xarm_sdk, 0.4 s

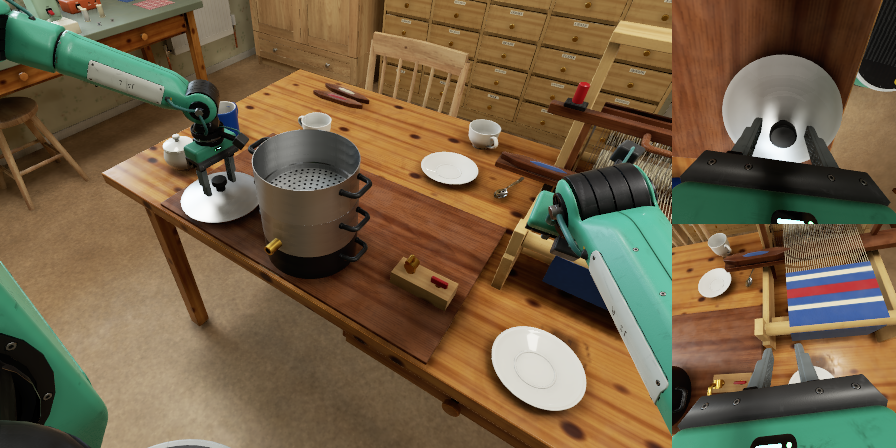R 720 -328 221, 61 12 -78, 18 -98 -1, 32. L 573 366 57, -1 0 -100, -100 -4 1, 62. Base. Camera 161 -357 661, 55 48 -68, 65 -76 0
right.set_servo_cartesian([720.4, -328.1, 220.6, -179.3, -38.5, 9.7])
right.set_gripper_position(245)
left.set_servo_cartesian([573.3, 366.3, 57.4, 179.2, 0.0, -87.7])
left.set_gripper_position(483)
base.move(0.0, 0.0, 0.0)

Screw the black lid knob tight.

right.set_servo_cartesian([720.4, -328.0, 220.7, -179.2, -38.5, 9.7])
left.set_servo_cartesian([573.5, 366.3, 57.9, 179.7, 0.5, -36.2])
base.move(-0.1, 0.0, 0.0)
